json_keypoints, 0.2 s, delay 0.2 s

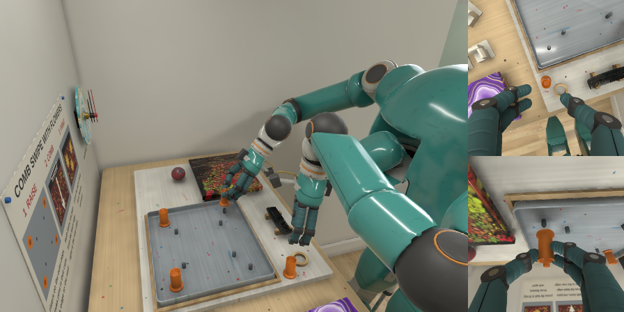R 497 -142 95, 62 13 -77, -21 98 0, 16, tips 0 -18 146, 12 14 146, -12 15 147. L 365 104 152, 13 -3 -99, -19 -98 1, 41, tips 0 30 146, 12 -29 146, -12 -29 147. Base. Camera 558 630 613, -9 -88 -46, -99 10 1
{"right": {"points": [422.6, -157.6, 187.8, 500.7, -159.3, 95.0, 493.2, -124.4, 94.9], "thumb": [0.0, -18.1, 145.6], "index": [11.5, 14.1, 146.5], "middle": [-11.5, 15.2, 147.2]}, "left": {"points": [349.4, 108.2, 271.2, 359.1, 73.9, 152.6, 370.9, 134.1, 152.0], "thumb": [0.0, 29.6, 145.7], "index": [11.5, -29.2, 146.4], "middle": [-11.5, -28.6, 146.6]}, "base": [0.0, 0.0, 0.000]}

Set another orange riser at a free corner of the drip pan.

{"right": {"points": [422.1, -158.0, 178.6, 499.8, -152.7, 86.7, 495.4, -132.3, 86.5], "thumb": [0.0, -6.3, 141.5], "index": [11.5, 6.4, 143.5], "middle": [-11.5, 4.4, 143.4]}, "left": {"points": [349.4, 108.4, 271.4, 359.2, 74.2, 152.8, 371.0, 134.3, 152.2], "thumb": [0.0, 29.7, 145.6], "index": [11.5, -29.3, 146.3], "middle": [-11.5, -28.7, 146.6]}, "base": [-0.1, 0.0, 0.000]}
